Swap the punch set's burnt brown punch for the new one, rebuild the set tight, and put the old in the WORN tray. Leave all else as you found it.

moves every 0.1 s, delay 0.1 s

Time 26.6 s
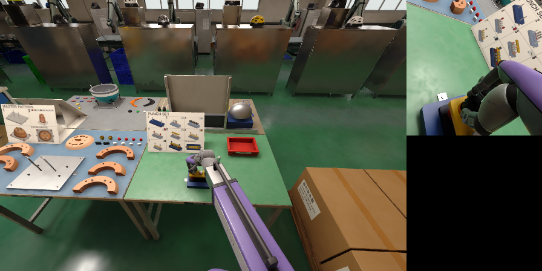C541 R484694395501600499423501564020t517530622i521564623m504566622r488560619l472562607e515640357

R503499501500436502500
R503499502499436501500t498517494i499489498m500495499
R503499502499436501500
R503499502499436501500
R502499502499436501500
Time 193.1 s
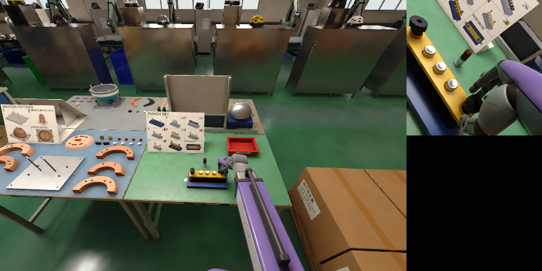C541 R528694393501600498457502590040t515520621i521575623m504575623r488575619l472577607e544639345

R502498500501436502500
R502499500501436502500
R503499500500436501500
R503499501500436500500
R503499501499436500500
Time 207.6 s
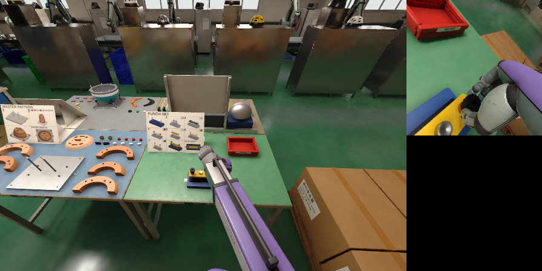C541 R529695394499600501598501519021t517530622i522566623m503565623r488559620l472561608e511640360

R501499499499556499500t500507498i499494499m501497499
R501499499499545500500t499500500i500501500m500501500
R501499499499518500500t500499500r500501500l500501500
R501499499499487500500m500501500
R500499499499460500500t500499500i500500499m500501500r500502500l500502500
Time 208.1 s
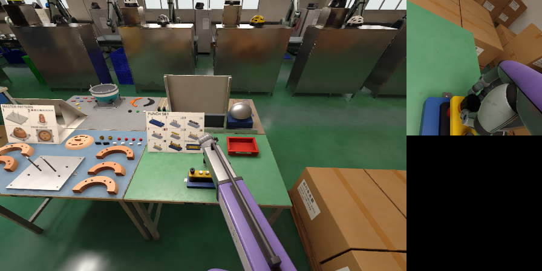C541 R529695394500600501584500446024t516528622i522568623m503566624r488560620l472562608e510641380

R500499499500445500500t500499500i500501500m500502500r500503500l500503500
R500499499500438500500t500495500i500505500m500506500r500506500l500506500
R500499498501436500500t499492500i500508500m500509499r500512500l500512500
R500498498501436500500i499506500m501507499r500512500l500512499
R500498498501437500500t499496500i499502500m501503499r500509500
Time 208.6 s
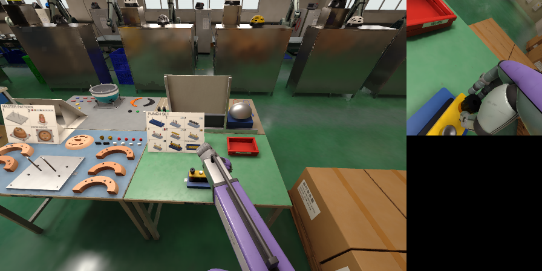C541 R529695394500600499597501524034t516524622i522573623m503573624r488567620l472569608e511641360

R500499498501436500500t499499500m501500500
R500499498501436501500
R500498498501438501500
R501498498502441501500
R502498499502444501500
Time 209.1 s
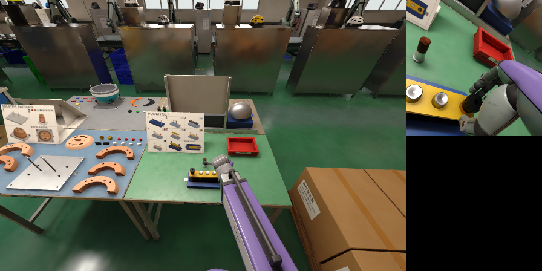C541 R528695393500600498529502596040t515520622i521575623m504575623r488575620l472577607e528640342

R503498499502444501500
R503498500501444501500
R503498500501442502500
R502498500500439502500
R502498500500437502500
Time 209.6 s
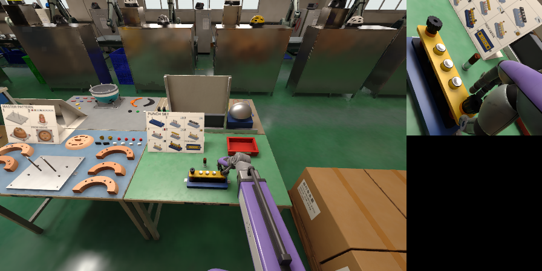C541 R529695393501600499441501581040t515520622i521575623m504575623r488575620l472577607e547640348

R502498500500435501500
R503499500500436501500
R503499500499436501500
R503499500499436501500
R502498501499438500500t500502500i500498500m500498500r500498500l500498500
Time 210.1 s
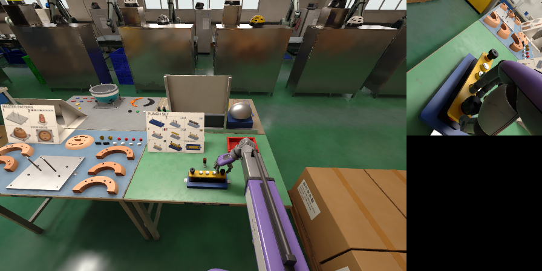C541 R529695393501600501400501490040t515520622i521575623m504575623r488575620l472577607e555641374

R502498501499445500500t500506500i500494500m500495500r500494500l500494500
R501498500499456500500t500509500i500491500m500491500r500491500l500491500
R501499500499473500500t500511500i500494500m500490500r500494500l500492500
Rt500504500i500494500m500495500r500494500l500493500
Rt500501500i500498500m500499500r500495500
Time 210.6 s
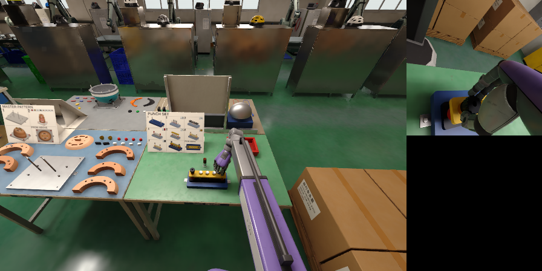C541 R530695393500600501437500422025t515527622i521567623m504567623r488568620l472569607e545641392

Rt500507497i500494499m500498499r500494500l500496500
Rt501514495i500492498m500496498
R501499499500510500500t502522492i500487497m500494498
R500499498500527500500t502520493i500489497
R500499498500543500500t502521493i499487497m501494498r500499500l500498500
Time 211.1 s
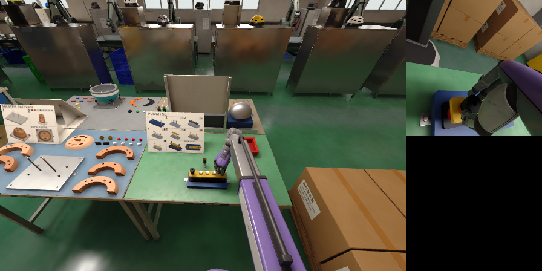C541 R530695393500600500433500425022t515529622i522565623m504565623r488561620l472563607e547641390

R500499498500553500500t503523491i499485496m501493498
R500499498500558500500t504526489i499484496m501493497
R500499498501560500500t505529487i499482495m500492497
R499499498501560500500
R499499498501561500500t505528488i498482495m500491497
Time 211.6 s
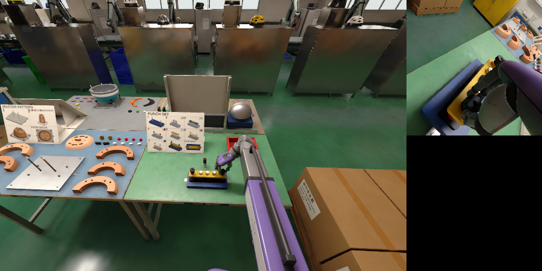C541 R529695393501600499400501494021t514529621i522565623m504565623r488560620l472561607e555641374

R499499499501559500500
R499499499501559500500
R500499499502558500500
R500499499502558500500
R500499500501557499500
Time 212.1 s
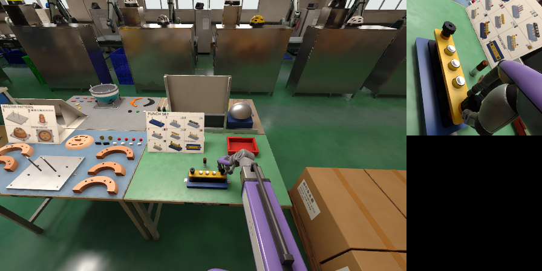C541 R529695393500600498440501580021t514530621i522566623m503565623r488560620l472561607e549640349

R500499500501555499500
R500499500501555499500t506526488i498480494m501490496
R500499500501556499500
R501499501501558499500
R501499501500560499500
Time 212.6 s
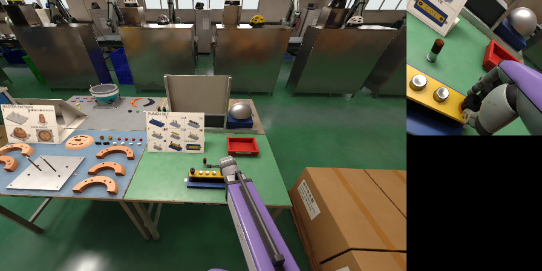C541 R529695393499600499535501594021t514531621i522566623m503566623r488560620l472561607e526640343

R501499501500556499500
R502498500500543498500t509527488
R502498500500528498500
R502498499500514499500t513527488
hold
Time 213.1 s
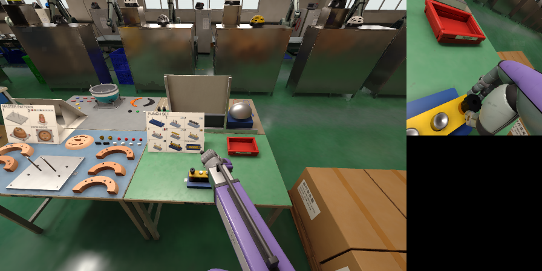C541 R529695394500600501586500551020t510530621i522565623m504566623r488560620l472561607e515641352

Rt514528488
hold
Rt513526490i498483496m501491497
Rt506512497i499492499m500496499
Rt493499500i500501500m500501500
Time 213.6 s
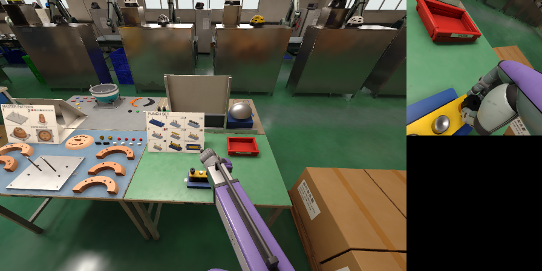C541 R529695394500600501588500547020t519531622i522564623m504566623r488560620l472561607e514641353

Rt492498500r500501500l500501500
R501499498t493499499i500502500m500501500
Rt497500499i500501500m500501500r500502500l500502500
Rt498499499i500502500m500502500r500503500l500503500
Rt500495499i500506499m500505500r500507500l500507500
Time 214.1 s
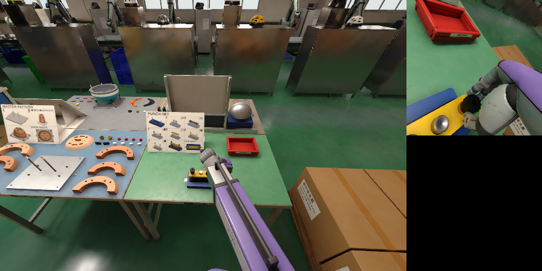C541 R529695394500600500588500547026t511527622i522567623m504568623r488561620l472563607e514641353

Rt502492500i499509499m500507500r500511500l501509500
Rt503495501i499506500m500504500r500510500
Rt503500501i499501500m501500500r500505500l501503500
R501495500t502499501i500501500m500501500r500504500l500506500
R501488500t501501500i500499500m500499500r500501500l499503500
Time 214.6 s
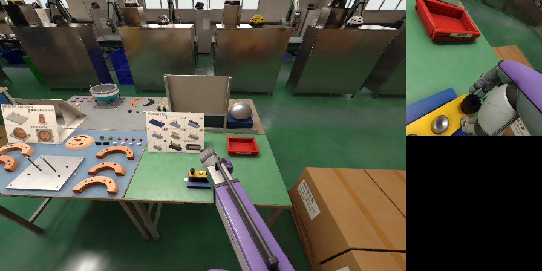C541 R529694394500600500588500547037t514521622i521574623m504573623r488573620l473573608e514640353

R498484502500499500500t501501500i500499500l499502500
R494484507500497500500
R485490518500490500500
R476498529500483500500m500501500
R468505538500473500500
